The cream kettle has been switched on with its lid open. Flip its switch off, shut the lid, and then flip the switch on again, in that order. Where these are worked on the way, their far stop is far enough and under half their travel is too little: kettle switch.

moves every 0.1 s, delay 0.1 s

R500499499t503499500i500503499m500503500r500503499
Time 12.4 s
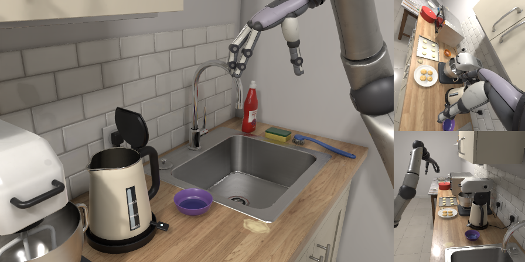C522 R527529385500600500401500485081t513490603i518589604m503590605r489590602e585545414

Rt517489495i501508496m500514496r498515493
Rt517486493i502507497m500516495r497515493
Rt517488493i502507497m500516494r497515492
Rt517494493i502506497m500515492r498514490
R501500498t517497494i501506497m501514492r499513489
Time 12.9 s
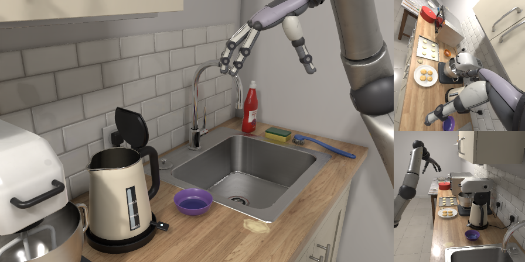C522 R527529385500600500401500485081t535478597i520597601m503610598r486610592e585545414

Rt517498493i501506496m501511493r499511491
Rt515499493i501506496m500508495r499506494
Rt515498491i501506496m500506496r500503497
Rt515498489i501506496m500505496
Rt515499489i500506496m500505496r500501499
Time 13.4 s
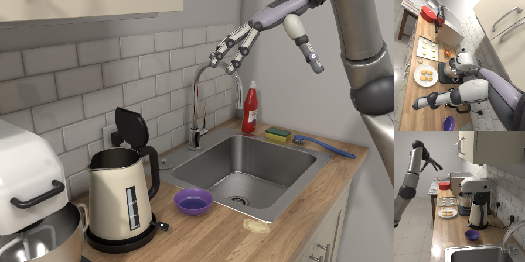C522 R527529385500600500401500485081t562481587i521603597m504625589r485621582e585545414

Rt513500488i500506495m500504496
Rt512501489i500506496
Rt510500488i501506495
Rt509502491i501506495
Rt509504490i501505495
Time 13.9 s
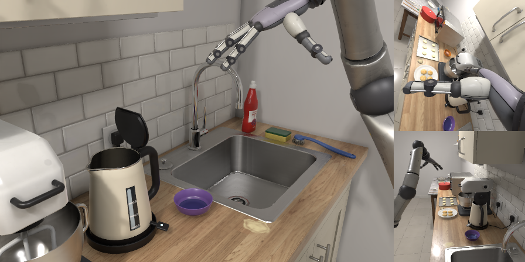C522 R527529385500600500401500485081t581483570i522612591m504629585r485621582e585545414

Rt508504490i501506494
Rt508504488i500505494
R500499498t507504491
Ri500505494
hold
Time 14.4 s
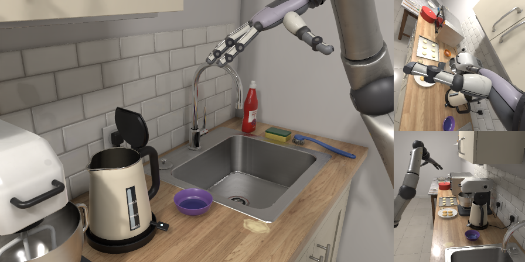C522 R527529385500600500401500485081t593493558i522617586m504629585r485621582e585545414

Ri501505494
Ri501505494
hold
R501499498
R500502499i500500499
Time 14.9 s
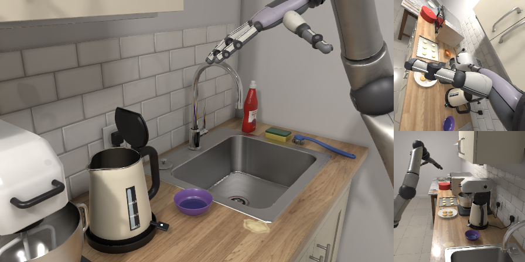C522 R527529385500600500401500485081t593492556i523622580m504629585r485621582e585545414

R499514503500502501500
R498530508500504501500
R496547514500506501500i500502497
R495560518499507501500e503543546
R494569520499508502500e497554547
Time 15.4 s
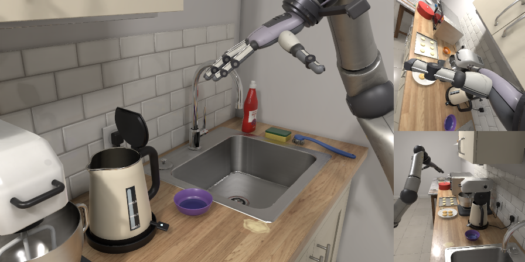C522 R526538388499600500401499489081t593492556i522620583m504629585r485621582e587550420

R494573521499509502500e496560544
R493574522499509502500e501560539
R494574522499509502500e503559533
R494574521499509502500e508559529
R494574521499509502500
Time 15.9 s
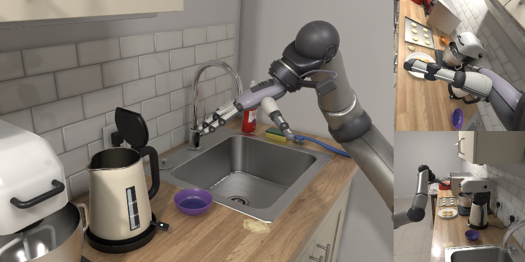C522 R523566397496600499400496501081t593492556i522620582m504629585r485621582e586571437

R493574522500510502500
R493574522500509502500
R492574522500509502500
R492574522499509502500
R492574522499509502500
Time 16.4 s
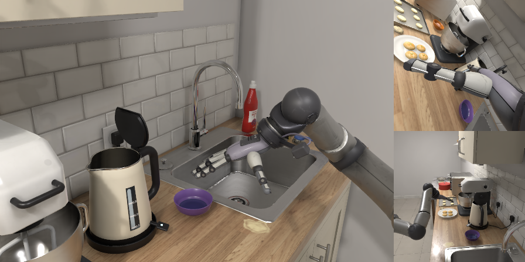C522 R520598407493600499401493515081t593491556i522620582m504629585r485621582e593596446

R492574522499509502500
R492574522499509502500
R492573522499509502500
R492571521500509502500
R492567520500509502500
